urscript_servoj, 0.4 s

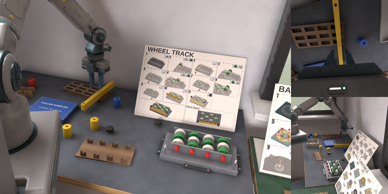R joints 3 56 -34 96 44 42 -24, 546 -244 90, 0 -1 -100, -57 -82 0, 32. Torso joints 599. Base. Camera -526 -218 648, 85 -20 -50, -19 -98 7
servoj([0.0487, 0.9853, -0.5973, 1.6701, 0.7708, 0.7316, -0.4265])
rq_move(180)
set_torso([0.599])
set_base([0.000, 0.000, 0.0000])

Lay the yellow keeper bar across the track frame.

servoj([0.0926, 1.0792, -0.5626, 1.5768, 0.7861, 0.7202, -0.4193])
set_base([0.000, 0.000, -0.0001])
